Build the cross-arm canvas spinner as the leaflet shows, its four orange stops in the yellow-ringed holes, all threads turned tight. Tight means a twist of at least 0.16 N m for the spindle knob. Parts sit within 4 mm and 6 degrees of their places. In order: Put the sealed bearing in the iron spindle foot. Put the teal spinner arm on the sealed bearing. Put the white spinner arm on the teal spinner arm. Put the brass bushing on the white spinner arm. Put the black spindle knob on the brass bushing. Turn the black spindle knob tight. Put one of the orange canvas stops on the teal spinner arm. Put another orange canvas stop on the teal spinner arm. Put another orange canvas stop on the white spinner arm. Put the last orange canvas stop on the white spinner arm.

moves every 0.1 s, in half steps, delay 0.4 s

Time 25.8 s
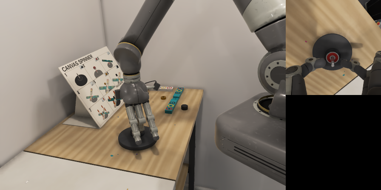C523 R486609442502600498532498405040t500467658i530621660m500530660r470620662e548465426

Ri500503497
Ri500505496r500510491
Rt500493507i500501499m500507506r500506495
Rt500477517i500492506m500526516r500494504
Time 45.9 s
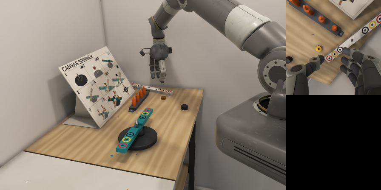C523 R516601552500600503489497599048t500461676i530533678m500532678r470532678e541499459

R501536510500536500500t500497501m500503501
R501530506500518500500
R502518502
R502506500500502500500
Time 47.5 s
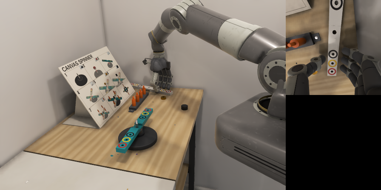C523 R516619557502600502559497581045t500465676i530533678m500533678r470533678e537518465

Rt500505500m500495500r500494500
Ri500495500m500495500
Rt500505500i500495500m500495500r500494500
Rt500505500i500495500m500495500r500494500
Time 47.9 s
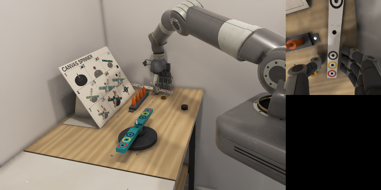C523 R516620557502600502559497581045t500465676i530533678m500533678r470533678e537519465

Ri500495500m500495500r500494500
Rt500505500i500495500m500495500r500494500
Rt500499500i500498500m500495500r500500499
Rt500503499i500498499m500498499r500497499
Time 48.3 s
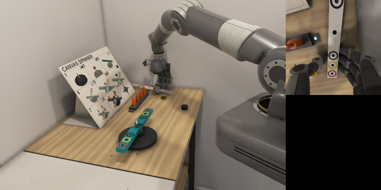C523 R516620557501600502559498581034t500470676i530526678m500527678r470526678e537519465

Rt500511497i500495498m500496498r500494498
Rt500518494i500491497m500493497r500490497
Rt500521493i500490497m500491497r500490497
R502502500r500490497
hold
Rm500491497r500489497
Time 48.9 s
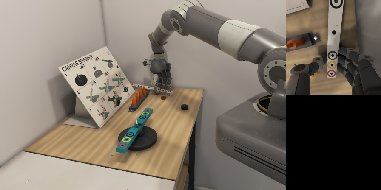C523 R516620557501600502559498581029t500471676i530523678m500522678r470522678e537519465

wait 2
R500490500
R502474498
R510452489
R520436477500498500500
R531432456500496500500
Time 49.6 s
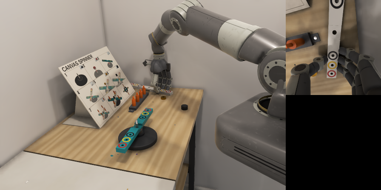C523 R516620557501600502559498581027t500472675i530522678m500522678r470522678e537519465

R542436433500494500500
R541444411500492500500
R537452396500490500500
R529464387498490500500
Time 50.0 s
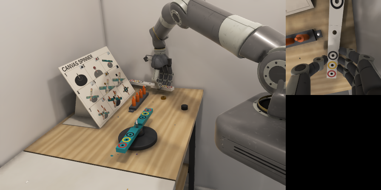C523 R519612555502600502558497581027t500472675i530523678m500522678r470522678e537510462

R519472384498492500500
R510480380498492500500
R502482379498490500500e514438417
R494486378498492498500
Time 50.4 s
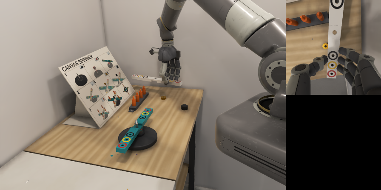C523 R527599537501600503554497584027t500472675i530523678m500522678r470522678e539486447

R486490379498492498500
R479494382498492500500
R475494383498492500500
R469496382498492500500
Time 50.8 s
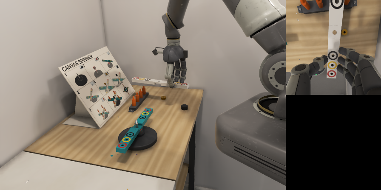C523 R530595511501600503548497588027t500472675i530523678m500522678r470522678e543469428

R463498383498492500500
R460502387498494500500
R456504388498494500500
R453504392500494500500
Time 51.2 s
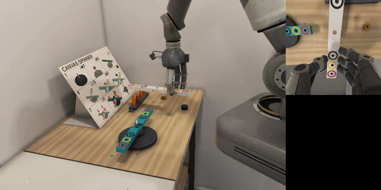C523 R526593484501600503542497591027t500472675i530523678m500522678r470522678e549459411

R451506396500494500500
R455508410498494502500
R464510430498496502500
R472510454
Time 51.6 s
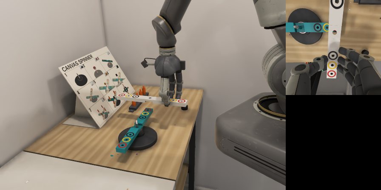C523 R517593459501600503537497593027t500472675i530523678m500522678r470522678e555454399

R482510471
R492506487
hold
hold
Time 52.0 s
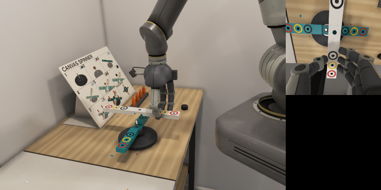C523 R508595439501600503534497594027t500472675i530523678m500522678r470522678e556453393

hold
R500512502500496502500
R500524502501496504500
R502524502
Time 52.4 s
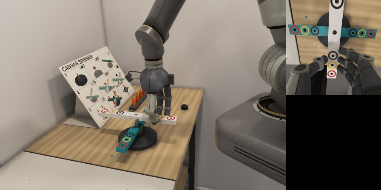C523 R505597435501600503534497594027t500472675i530523678m500522678r470522678e555453392

R502518502
R502516500
R502514500
R500510500
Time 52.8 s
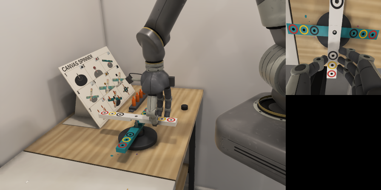C523 R505600436500600503532498595027t500472675i530523678m500522678r470522678e553454392

R500506502
R498504502
R496504499
R498504498
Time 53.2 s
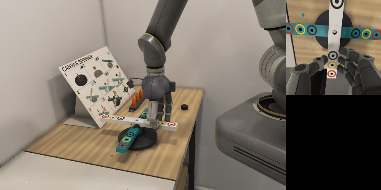C523 R506604436500600503532497595027t500472675i530523678m500522678r470522678e550455393

R501502496
R502502498
R504502501
R502502502i500489496
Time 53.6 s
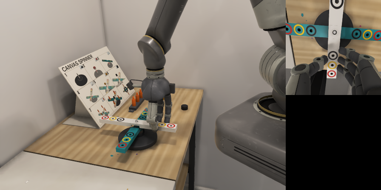C523 R505605436499600503532497595027t500472675i530523678m500522678r470522678e548456394

R500502500
hold
R500500500
hold
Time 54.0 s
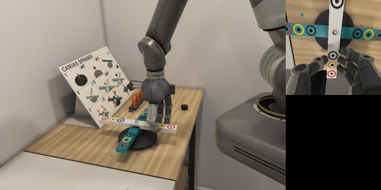C523 R505606436499600503532497595027t500472675i530523678m500522678r470521678e548456394

hold
R500504500
R500510500
R500514500
R502512500
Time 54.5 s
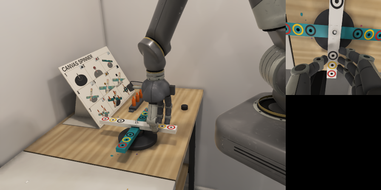C523 R505606436499600503532497595027t500472675i530523678m500522678r470521678e547456394

hold
R500500500
hold
hold
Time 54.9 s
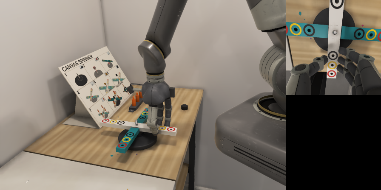C523 R505609436500600503532497595027t500472675i530523678m500522678r470521678e545457395

Rt500514496i500495499m500495499r500495499
Rt500495505i500517505m500511504r500517505
Rt500466508i500553504m500540506r500556504
Rt500446504i500582490m500556502r500583489
Rt500443496i500572481m500547497r500572481
Rt500461492m500530494
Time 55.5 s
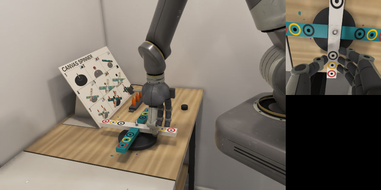C523 R505609436499600503532497595027t500472675i530523678m500522678r470522678e545458395

Ri500517490m500517495r500516490
Rt500492497i500514490r500515489
Rt500496498i500511491m500504499
Rt500498499i500508493r500508493
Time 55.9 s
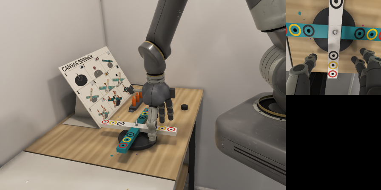C523 R505609436499600503532497595123t500428682i530598675m500574683r470599675e545458395

Rt500500499m500498500
R500494500t500509500m500489500
R502486500t500512500m500488500
R501472504t500511500m500489500
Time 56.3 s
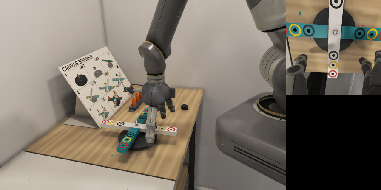C523 R505609436499600503532497595152t500408676i530621660m500590678r470623659e545458395

R502460512t500509499m500489499
R505464535t500507499m500489499
R508476566498500498500t500506500m500489500
R510486586t500507500m500488500
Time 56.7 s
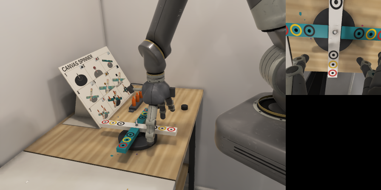C523 R505607436499600503532497595141t500416677i530624657m500580679r470620661e546457395

R512494595t500508500m500487500
R514498595t500508500m500488500
R514502595500500500500t500509500m500488500
R512504597t500509500m500488495
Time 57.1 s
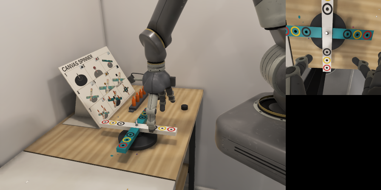C523 R507600444499600503532498595118t500425676i530625657m500567678r470620661e551455396

R512506597t500509500m500488490
R514506595500500500500t500510499m500487483
R514508595t500510500m500489487
R512510597t500510500m500489493
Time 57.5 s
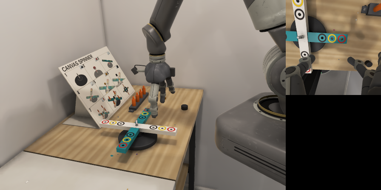C523 R509599465500600502532498595095t500434676i530625657m500552678r470620661e546459406

R512512595t500512493m500492498
R512514595t500512488
R514516595500500502500t500511485
R512518595t500512488
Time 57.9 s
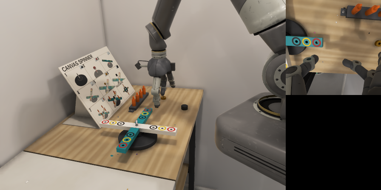C523 R512601486500600501532499595066t500445676i530625657m500534662r470620661e541465418

R513520593t500509493
R511522589t500507497
R512526585t500502501m500499500
R510528570t500496503i500497502m500493497r500503497
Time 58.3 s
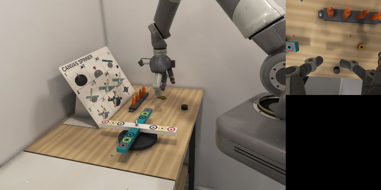C523 R515604507500600500532500595043t500460665i530625657m500527660r470620661e538475432

R508528554t500503500i500501500m500499500
R503524533502500500500m500501501r500503497
R502520516r500503497
R501512506r500506494
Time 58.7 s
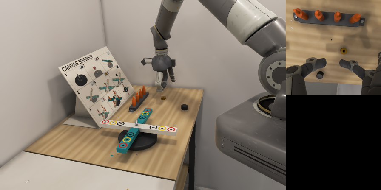C523 R517609527500600500532500595034t500469658i530625657m500526660r470620661e537487446

Rm500501500
R500500500500500500500r500507494
R498500500
Rr500504497
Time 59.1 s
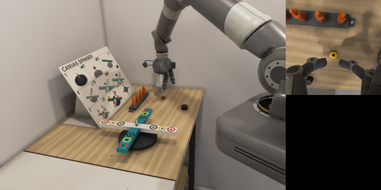C523 R519615535500600500532500595031t500471658i530625656m500525660r470618663e538495453

R500504500r500503497
R500510500e492506499
R500518500
R500526500
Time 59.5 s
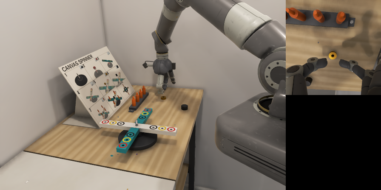C523 R519615536500600500532500595031t500472658i530625656m500526660r470622659e538495453

R502528500
R500526500
R498518500
R500512500
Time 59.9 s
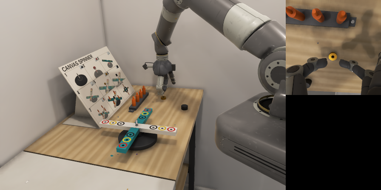C523 R518618536500600500532500595031t500472658i530625656m500526660r470625657e536496453

hold
R500502500
Rt500502500m500498500
Rt500505500m500495500
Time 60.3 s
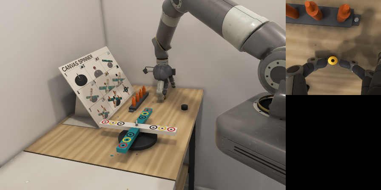C523 R518623536500600500532500595031t500472658i530625656m500526660r470625657e536499455

Rm500495500
Rt500504500m500495500
Rt500503500m500495500
Rt500503500m500495500
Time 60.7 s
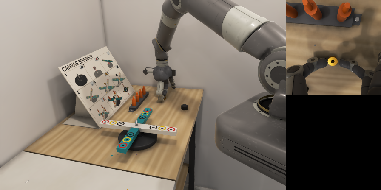C523 R519624536500600500532500595029t500473658i530625656m500525660r470625657e536500455

Rt500499499i500499501m500498499r500499501
Rt500501498i500496504m500495497r500496503
Ri500493506r500493506
Rt500504498m500495498r500493506
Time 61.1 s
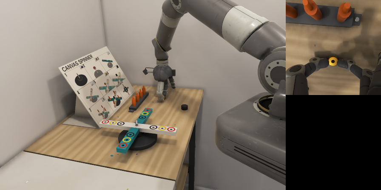C523 R518624536500600500532500595020t500477658i530625656m500520661r470625657e536500455

Ri500495504m500494498r500493506
Rt500505498i500493505r500492506
Ri500492506m500493497r500492505
Rt500506498i500492506m500492497r500493505
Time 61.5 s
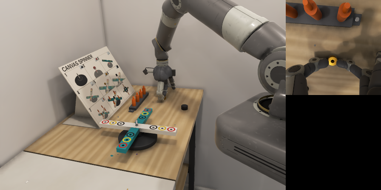C523 R519624536500600500532500595019t500476658i530620661m500518660r470620661e536500455

R500494500t500507497i500492505m500491496r500492505
R500486500i500493504m500490496r500492505
R499470494t500507497i500494504r500493504
R496456487500498500500i500493504r500494503
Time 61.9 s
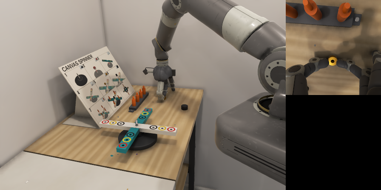C523 R519624536500600500532500595019t500476658i530612667m500518660r470611667e536500455

R490446470500492500500m500490495r500494503
R483444451500488500500i500497501r500495503
R474446427498482500500i500497501r500495502
R467450408498478498500
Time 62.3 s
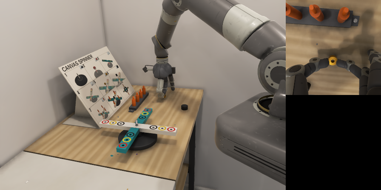C523 R518619535500600500531500595018t500477658i530605672m500518661r470603672e536498454

R463460395500476498500i500496502
R462468389498474500500
R462474387498472500500
R460478387498472500500
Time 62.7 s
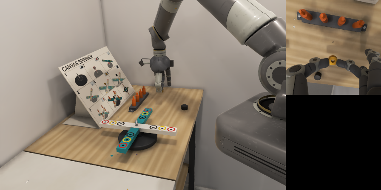C523 R514607522500600500521500598018t500477658i530599675m500518661r470596676e537486445

R458484385498472498500
R458486385498472498500
R460490387498472500500
R462492387498474500500
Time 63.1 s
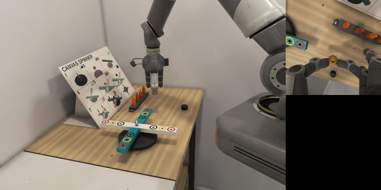C523 R505601498499600501500499600018t500477658i530596676m500518661r470595676e538472428

R462496387498474500500
R460500389498472500500
R466502402498476500500
R473504419500482500500
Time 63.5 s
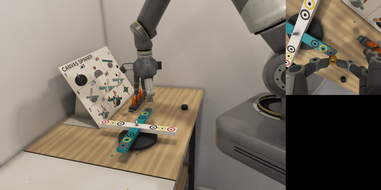C523 R496598472500600501479499598018t500477658i530596676m500518661r470595676e541464415

R480506443498486500500
R487508464498490500500
R492506483
R497502493
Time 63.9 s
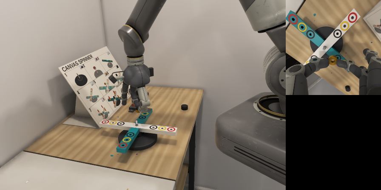C523 R489598450500600501461499592018t500477658i530596676m500518661r470595676e543460405

hold
hold
R502508500
R504516501
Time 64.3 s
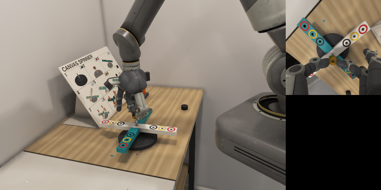C523 R486599442500600500455500590018t500477658i530596676m500518661r470595676e542460402

R502518500
R500516502
R500516502
R502514500
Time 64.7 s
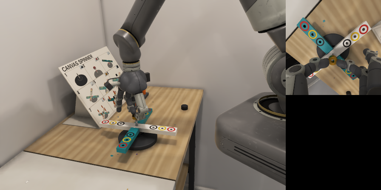C523 R486601442500600500456500590018t500477658i530596676m500518661r470595676e542460402

R502512500
R500510500
R500514500
R500516500
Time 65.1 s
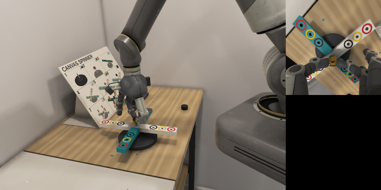C523 R486604443500600500456500590018t500477658i530596676m500518661r470595676e539462403

R500510500
hold
hold
Rt500503498m500495497
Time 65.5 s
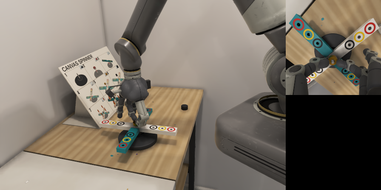C523 R486607443500600500456500590018t500477658i530596676m500518660r470595676e538463404

Rt500500499m500499500
Rt500498500m500502500
Rt500497500m500503500
Rt500496500m500505500
Rt500498500i500512494m500504500r500512494
R500500500i500517491m500503500r500520489
Rt500501500i500516490r500520488
R500496500i500512492r500516489
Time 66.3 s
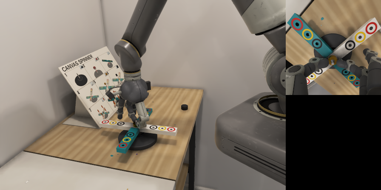C523 R486608443500600500456500590022t500475658i530596676m500520660r470595676e537463405

R500490500i500506495r500511492
R500480500i500508494r500507494
R500466500
R502462500r500502498
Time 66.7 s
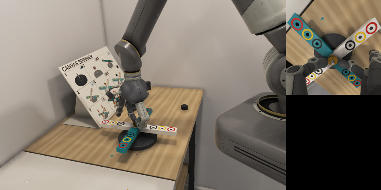C523 R486608443500600500456500590026t500474658i530612668m500523660r470613666e537463405

R502470500i500505496r500503497
R500482500i500505496
Ri500505495
Rr500504496
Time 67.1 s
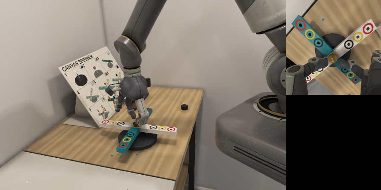C523 R486604442500600500456500590026t500474658i530617664m500523660r470622659e540461403

Ri500504496
hold
Rt500498503i500505496m500503503
Rt500484514i500505496m500516513
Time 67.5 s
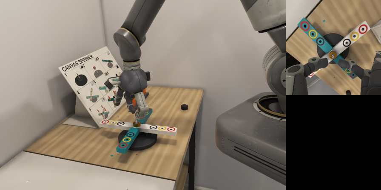C523 R486599442500600500456500590026t500474658i530622660m500524660r470622659e543460402

Rt500462521i500503497m500541520
Rt500446516m500551515
Rt500449504i500502498m500543504
Rt500468497m500529497
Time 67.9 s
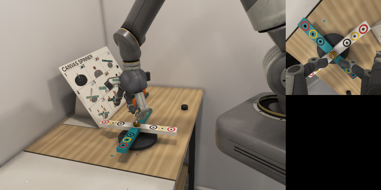C523 R486599442500600500456500590029t500473660i530623659m500525662r470622659e543460402

Rt500484496
hold
hold
R503492505500496500500t500507500i500502498m500491500r500503498
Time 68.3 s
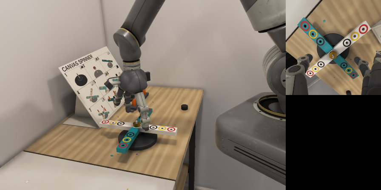C523 R486599442500600500456500590139t500417679i530622659m500580680r470622659e543460402

R509486509500492500500t500511500m500488500
R517484519500484500500t500511500m500489500
R528484530500474500500t500509499i500502498m500489500
R538488542500464500500t500507499m500489500
